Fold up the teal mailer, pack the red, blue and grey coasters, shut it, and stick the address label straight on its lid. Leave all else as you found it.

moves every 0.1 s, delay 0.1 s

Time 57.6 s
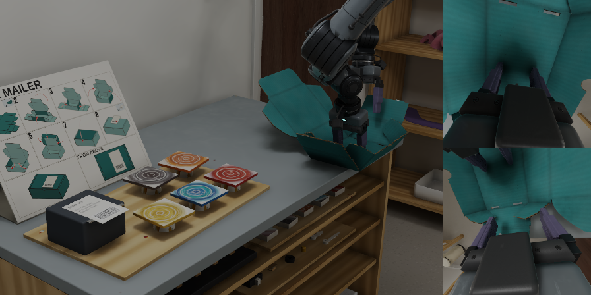C522 R599664725496595470422516561094e657563782 L588682693516597520578500437060e554590610

R515496487498497498500
R514497486498496497500
R514499486498496497500
R514500486498497498500
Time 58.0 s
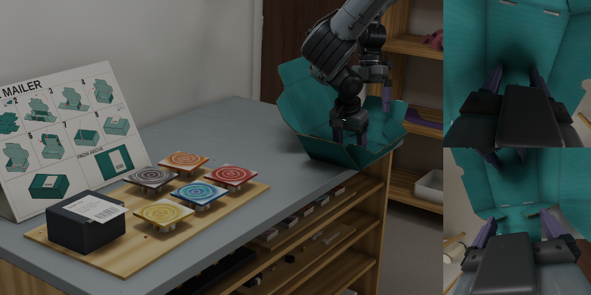C522 R605662720499595468420518558094e659563782 L588682693516597520578500437060e554590610

R515502487498497498500
R515504488498498497500
R514505489
R509505493501499502500
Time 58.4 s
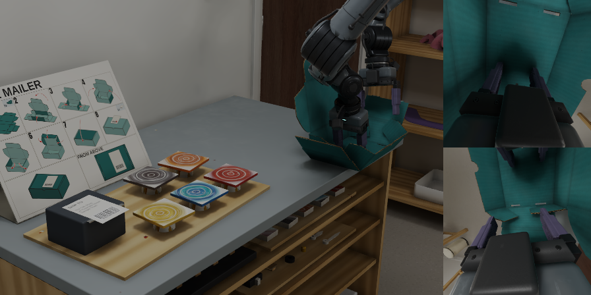C522 R611663713504594466419523554094e659565781 L588682693516597520578500437060e554590610

R504506497504499506500
R502506499506500508500
R502505500506501508489
R497503502503502505500
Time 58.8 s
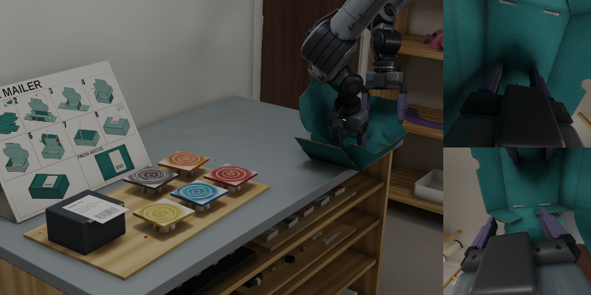C522 R613665712495596472417511555094e663567781 L588682693516597520578500437060e554590610

R493501502501504502476
R490501504502506502500
R491502504503507503500e499500500
R494501502
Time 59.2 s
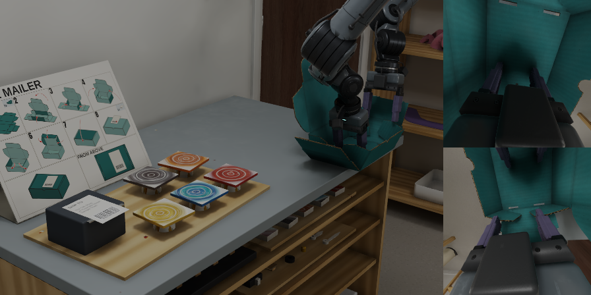C522 R611665713490596476420506559070e664567781 L588682693516597520578500437060e554590610

hold
hold
hold
L503482497501495497500
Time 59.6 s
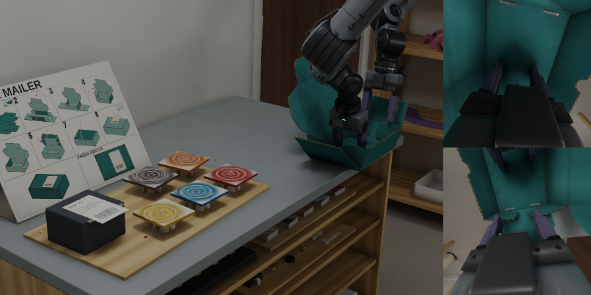C522 R609665714487597478422503562070e664567781 L588682693516597520578500437060e554590610

L505457496501490494500
R499502500 L503443497502488493500e487486486
L502443496502487493497
L494449487501485492500
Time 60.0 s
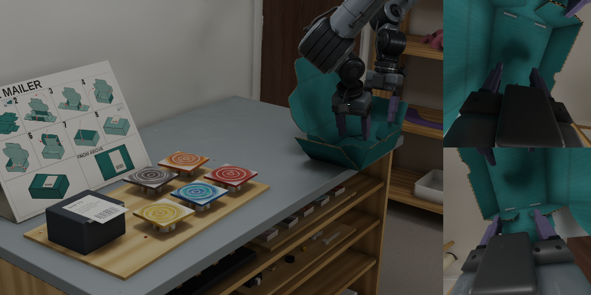C522 R609665714487597478422503562070e664567782 L589666692520595524585496447060e551586605

L484458475501484491500
L475468465502483490496
L470477459502482490491
L468481457502481489500
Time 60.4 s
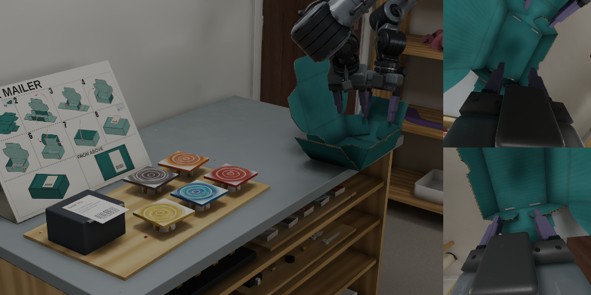C522 R609665714487597478422503562070e664567782 L582646680525591533594484471048e545571583

L467483458503480489491
L470490465503477488500
R499502500500500500500 L475498473503474486490
L479504480504473485500
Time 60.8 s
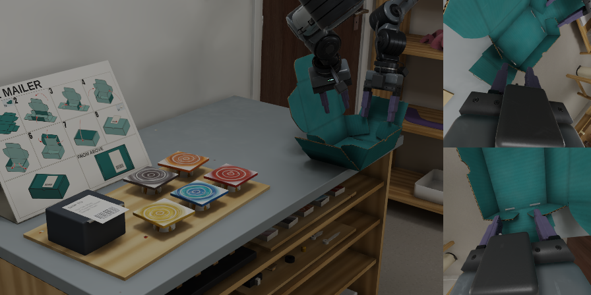C522 R609665714486597478422503562070e664567782 L568641664528585545594467503032e547550563

L481508483504473486490
L482510484503473486500
L482512484503473486490
L480516483504473486500
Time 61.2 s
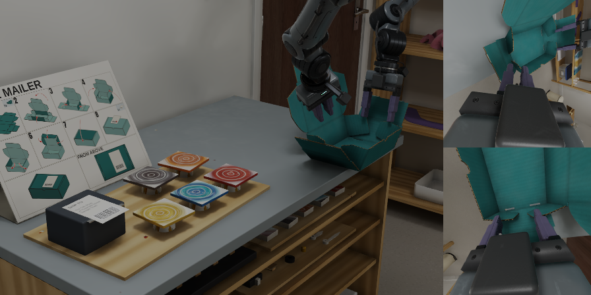C522 R609665714486597478422503562070e664567782 L561644657525577558580449533019e549543558

L478522481504474486493
L474531479503479489500
L474540481502486493500
L487545496501493496500
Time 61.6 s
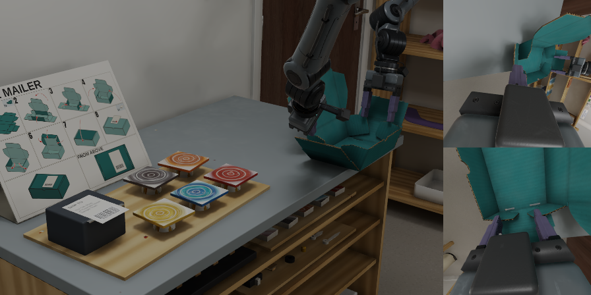C522 R609665714486597478422503562070e664567782 L550653649516570569551434555000e551543556

L502543510
L506527512e504526511
hold
hold
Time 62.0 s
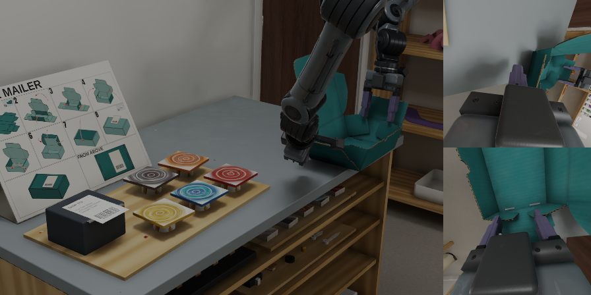C522 R609665714486597478422503562070e664567782 L549670650515569571545431557000e555559560

hold
hold
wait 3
L499500501
hold
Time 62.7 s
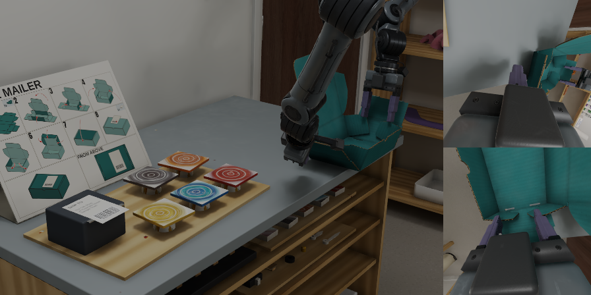C522 R609665714486597478422503562070e664567782 L548670650514569571545432557000e554559560

L500500500
hold
L503496504
L509488512
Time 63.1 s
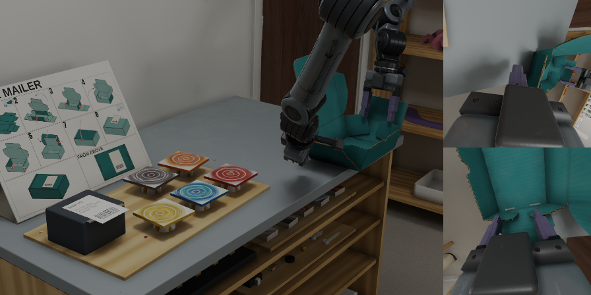C522 R609665714486597478422503562070e664567782 L548670650514569571545432557000e554559561

L512482517497499502513
L512480516493499506500
R500503499499500499500 L511481514491499509530
R499504498498499498500 L510483514489499510500
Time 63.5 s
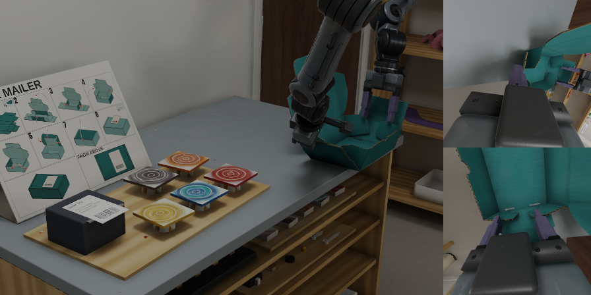C522 R609665714487597478422503562070e664567781 L554661658507576565549441564000e553555559

R499506498497499497490 L511485515488499511540
R498507498497499496500 L511487515487499511534
R497508499497498495480 L512490516487500511537
R496509499496498494500 L512492516488500512500
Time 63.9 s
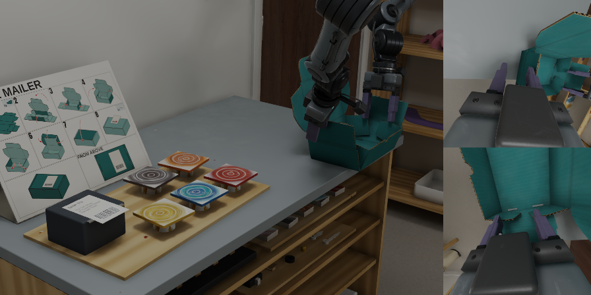C522 R610665713491596474421509560068e662567781 L559656664495586551556460573050e553557561

R497510499496498494479 L509494513491500509500
R498507499496498495500 L505497506495499504500
R499506499497498496500
L500501499500500500500
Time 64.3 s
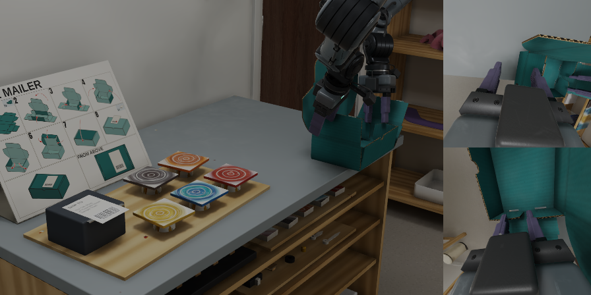C522 R609667712501594467420520557040e658568779 L562654668485590542559474577065e554565566

hold
R499505501500500500496
hold
hold
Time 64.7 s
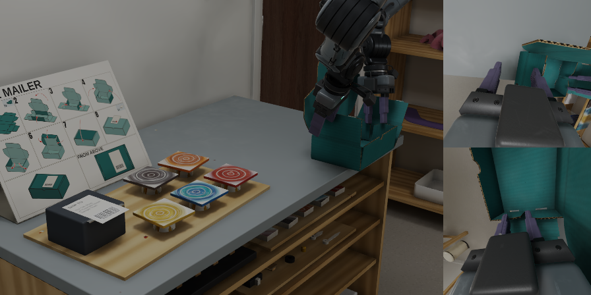C522 R608667712501594466420521556035e657568779 L562654668485590542559474576065e554565566

hold
L505499507499500502500
L511499514498499503500
L513501518498499504500
L512504516498500504500
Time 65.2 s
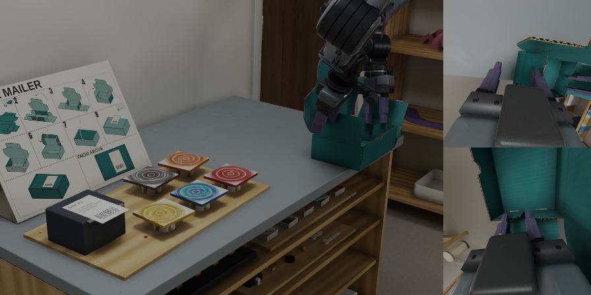C522 R608667712501594466420521556035e657568779 L565654672482590540559477577065e556572569

L511509515499500504500
L510514514499500505500
L509516512499499506500e504518517
L508517510500499507500
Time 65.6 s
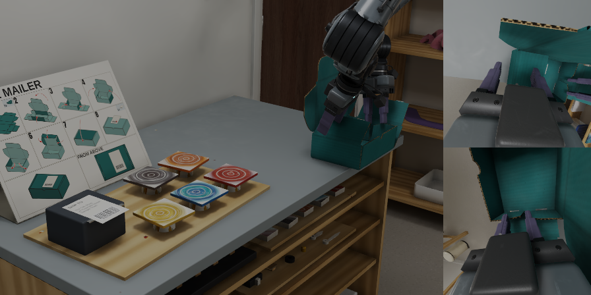C522 R608667712501594466420521556035e657568779 L569659678475589538560484578065e559580576

L506518508500499509500
L505520506499500510489
L502520502499500510500
L499521498499499511465
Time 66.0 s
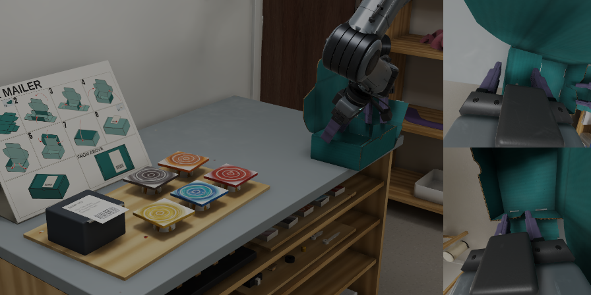C522 R608667712501594466420521556035e657568779 L572665681465586537561491579065e561586584

L496520494500499511500
L493519490500500509500
L497515493500501505500
L497511495500500502500
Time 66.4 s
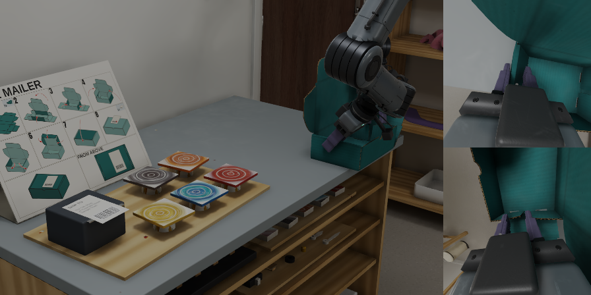C522 R608667712501594466420521556035e657568779 L570673679453580538561499579030e564592590

R500503500 L496508495
R500502500 L496507494499500501491
R500502500 L495505493497499502500
L497502496495499503482
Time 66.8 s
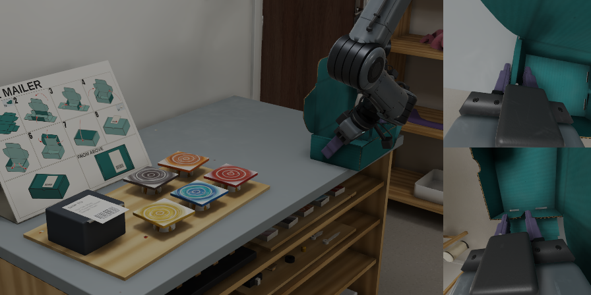C522 R608667712501594466420521556035e657568779 L569677677451578538562500579031e565592591

L498500498495500503500
L498500497495500503490
L498501497493500504490
R502502500501500500500 L499500499493500505492
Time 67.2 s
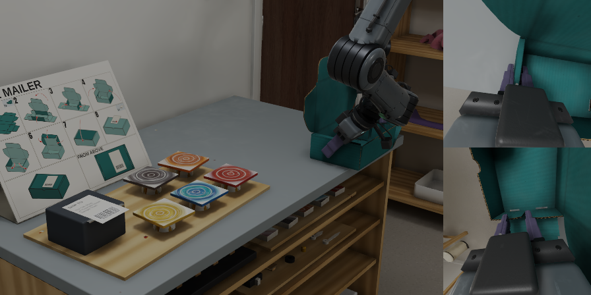C522 R608667712501594466420521556036e657568779 L569676677449579535561504579016e565593592

R501502500 Le501505514
L500502500498499501500
L500502501503499497500
L501503502507500495500
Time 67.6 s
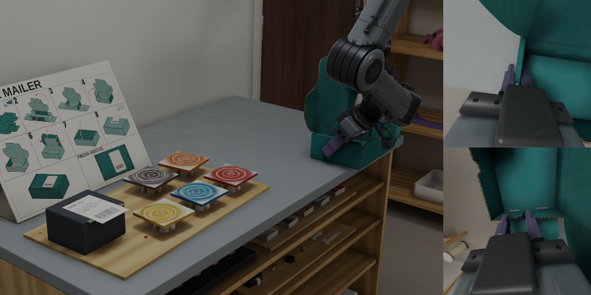C522 R608667712501594467420520556035e657568779 L569676676447578532561509579015e565594594

L500502501504500496494
L500500500501500499500
hold
L500500500500500500504
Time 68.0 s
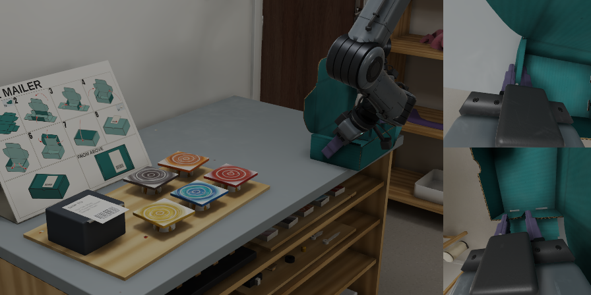C522 R608667712501594467420520556036e657568779 L569677677451579537561500579013e564592590

L500500500500500500490
L500501500
L500503500
L501505500
L501508500
L501511500
L501513500
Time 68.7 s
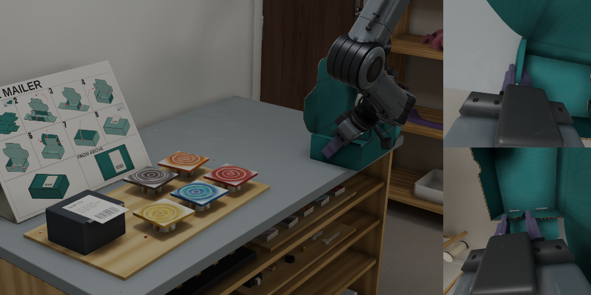C522 R608667712501594467420520556035e657568779 L569677677451579537561500579013e564592590

L501516500
L501518500
L500517500500501500508
R502502501500500500506 L500514500500501500490
